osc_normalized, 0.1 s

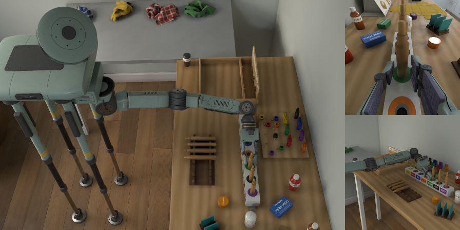R 923 -270 84, 1 -88 -48, -100 -1 0, 32. Base. Camera 718 -1300 1680, -8 63 -77, 100 4 -7

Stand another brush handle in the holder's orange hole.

[0.000, 0.000, 0.000, 0.000, 0.000, 0.000, 0.46, 0.000, 0.000, 0.000]
